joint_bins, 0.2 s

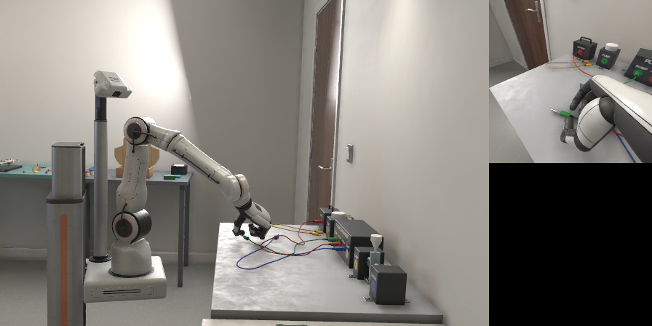R joints 31 -1 123 33 70 -78, 497 -36 20, -14 49 -86, 98 19 -5, 10, tips 24 45 155, 25 89 157, 9 62 105, -14 57 94, -30 56 85. Torso joints 299. Base. Camera 13 -1872 507, 24 96 -11, 97 -24 3

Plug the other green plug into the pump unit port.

126 128 130 131 125 128 18 128 128 128 128 128 128 128 128 128 128 128 128 128 128 128 128 128 128 128
